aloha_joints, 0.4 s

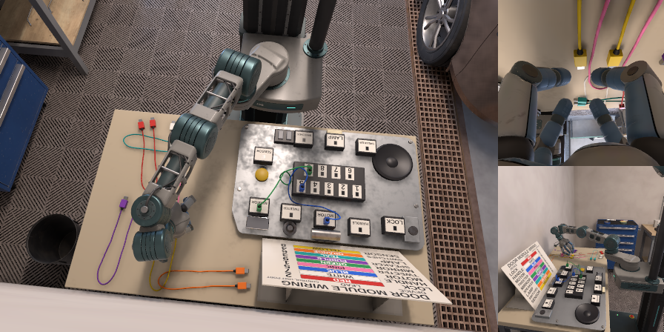R joints 31 -13 71 29 -29 115 148, 580 -226 70, -56 -4 -83, -59 -68 43, 42, tips 0 -31 158, 31 0 157, 0 30 157, -30 0 158. Torso joints 593. Base. Camera 830 6 1074, -38 -3 -93, -11 99 1
[0.541, -0.229, 1.232, 0.509, -0.502, 2.011, 2.588, 0.26, 0.000, -0.031, 0.158, 0.031, 0.000, 0.157, 0.000, 0.030, 0.157, -0.030, 0.000, 0.158, 0.593, 0.000, 0.000, 0.000]

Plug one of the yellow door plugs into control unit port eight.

[0.615, -0.295, 1.223, 0.610, -0.571, 1.917, 2.610, 0.26, 0.000, -0.031, 0.158, 0.031, 0.000, 0.157, 0.000, 0.030, 0.157, -0.030, 0.000, 0.157, 0.593, 0.000, 0.000, 0.000]
